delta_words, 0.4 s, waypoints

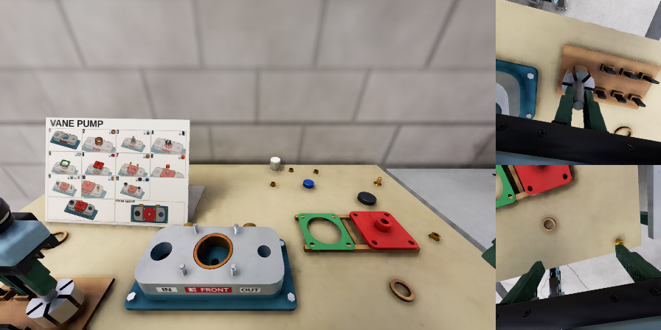R 390 225 135, 1 100 0, 100 -1 -5, 110. L -329 303 142, 0 100 0, -100 0 1, 15. Base. Camera 409, 0 51 86, 100 0 0

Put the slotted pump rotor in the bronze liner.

R right 0 L right 2 up 25 ccw 1 close 15 B501500500
